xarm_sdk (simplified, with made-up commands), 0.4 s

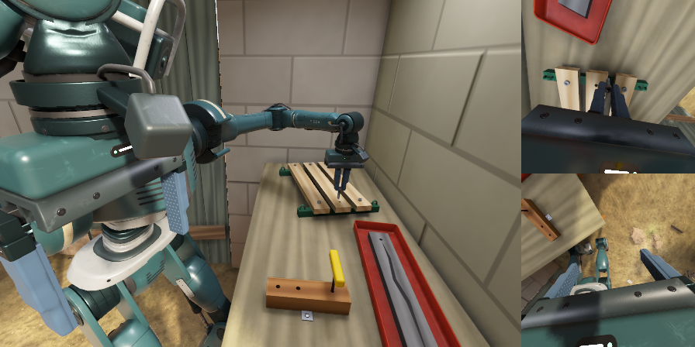R 320 -252 1161, 0 0 -100, 0 -100 0, 110. L 434 405 952, -1 1 -100, -90 -43 0, 12. Base. Camera 496 -360 1322, -38 83 -41, 91 42 0
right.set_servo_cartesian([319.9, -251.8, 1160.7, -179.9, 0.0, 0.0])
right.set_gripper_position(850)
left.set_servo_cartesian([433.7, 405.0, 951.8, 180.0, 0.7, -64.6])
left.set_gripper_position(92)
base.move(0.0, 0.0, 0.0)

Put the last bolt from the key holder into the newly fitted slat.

right.set_servo_cartesian([320.0, -251.9, 1160.6, -179.9, 0.0, 0.0])
left.set_servo_cartesian([436.6, 452.7, 929.8, 180.4, 0.8, -39.4])
left.set_gripper_position(0)
base.move(-0.2, 0.0, 0.0)
